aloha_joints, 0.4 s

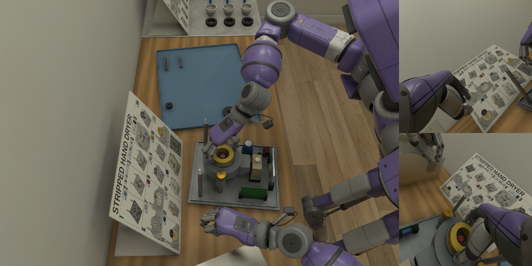R joints 129 43 -109 120 54 -56 68, 504 -64 119, 1 0 -100, 91 41 1, 70, tips 15 3 124, 24 88 125, 7 89 125, -10 43 56. L joints 57 70 -37 128 22 -36 52, 546 204 172, 54 -20 -82, -77 28 -58, 12, tips 15 -33 124, 23 -60 125, 6 -60 125, -10 -40 66. Torso joints 392. Base. Camera 570 589 1027, 0 -63 -78, -100 1 -1
[0.994, 1.216, -0.639, 2.227, 0.386, -0.626, 0.914, 0.12, 0.015, -0.033, 0.124, 0.023, -0.060, 0.125, 0.006, -0.060, 0.125, -0.010, -0.040, 0.066, 2.251, 0.743, -1.909, 2.099, 0.948, -0.984, 1.180, 0.73, 0.015, 0.003, 0.124, 0.024, 0.088, 0.125, 0.007, 0.089, 0.125, -0.010, 0.043, 0.056, 0.392, 0.000, 0.000, 0.000]

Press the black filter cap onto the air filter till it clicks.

[0.994, 1.216, -0.639, 2.227, 0.386, -0.626, 0.914, 0.12, 0.015, -0.033, 0.124, 0.023, -0.060, 0.125, 0.006, -0.060, 0.125, -0.010, -0.040, 0.067, 2.258, 0.745, -1.905, 2.101, 0.958, -0.987, 1.175, 0.86, 0.015, -0.003, 0.124, 0.024, 0.095, 0.125, 0.007, 0.095, 0.125, -0.010, 0.041, 0.065, 0.392, 0.000, 0.000, 0.000]
